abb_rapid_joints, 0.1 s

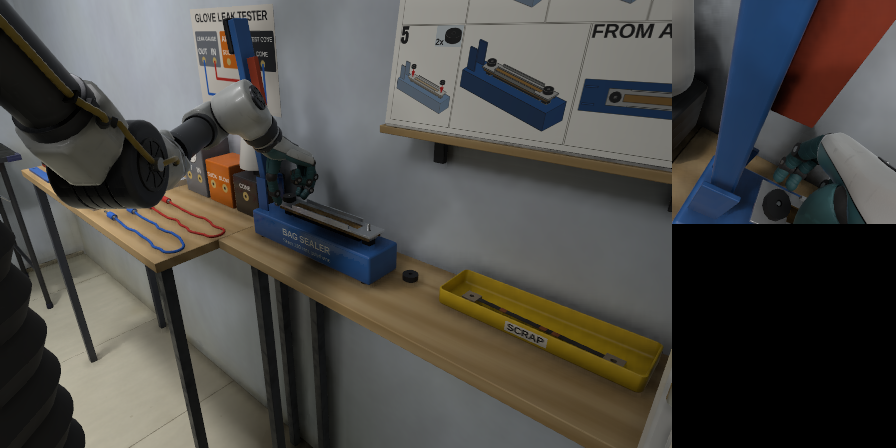R joints 33 1 59 -25 -65 52, 613 -304 100, 5 5 -100, 70 -71 0, 42, tips 14 18 124, 25 74 125, 7 74 125, -10 40 61, -22 40 55. Torso joints 454. Base. Camera -236 -477 424, 91 9 -41, 8 -100 -3
MoveAbsJ [33.3,1.1,59.1,-24.6,-64.6,51.5], vmax, fine, tool0;
g_MoveTo 41.8;
Set_thumb [14.2,17.5,124.2];
Set_index [24.5,74.3,125.3];
Set_middle [6.7,74.3,124.6];
Set_ring [-10.0,40.3,61.2];
Set_little [-21.7,39.9,54.9];
Set_torso [454.3];
Set_base [0.0,0.0,0.0];

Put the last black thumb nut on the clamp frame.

MoveAbsJ [33.3,1.1,59.4,-24.4,-64.8,51.4], vmax, fine, tool0;
g_MoveTo 40.1;
Set_thumb [15.2,19.5,124.2];
Set_index [23.6,74.1,125.6];
Set_middle [6.7,74.1,124.5];
Set_ring [-10.0,40.3,63.2];
Set_little [-21.0,39.1,57.8];
Set_base [0.0,0.1,0.0];
